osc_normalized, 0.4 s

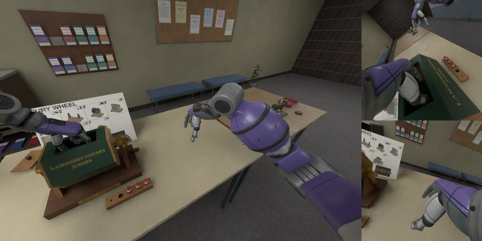R 532 -154 1022, 0 26 -97, 100 2 0, 48, tips 15 4 125, 15 91 125, 6 44 74, -10 41 66. L 567 266 997, -2 -1 -100, -27 96 0, 28, tips 15 -17 124, 15 -76 126, 7 -44 74, -10 -40 66. Base. Head -15 35. Camera 164 -22 1350, 79 -21 -57, -25 -97 0

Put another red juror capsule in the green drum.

[0.000, 0.000, 0.000, 0.000, 0.000, 0.000, 0.00, 0.000, 0.000, 0.000, 0.000, 0.000, 0.000, 0.000, 0.000, 0.000, 0.000, 0.000, 0.000, -0.054, -0.048, 0.341, 0.025, -0.016, 0.062, 0.42, 0.000, 0.000, 0.000, 0.000, 0.000, 0.000, 0.000, 0.000, 0.000, 0.000, 0.000, 0.000, 0.000, 0.000, 0.000, 0.000, 0.000]
